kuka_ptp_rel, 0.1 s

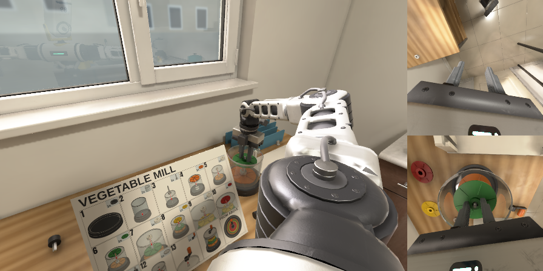R joints 86 97 -108 60 -78 71 65, 227 -711 927, 0 -1 -100, -97 26 0, 25. L joints 94 63 -70 121 104 -109 91, 351 250 1138, 0 0 -100, -50 87 0, 49. Torso joints 476. Base. Head -62 29. Camera 83 -80 1376, 41 -77 -49, -88 -47 0

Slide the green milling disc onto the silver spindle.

R: PTP_REL {A1 -0.48, A2 -0.49, A3 -0.96, A4 -0.49, A5 1.01, A6 -1.09, A7 -0.30}
R: GRIP(1.0)
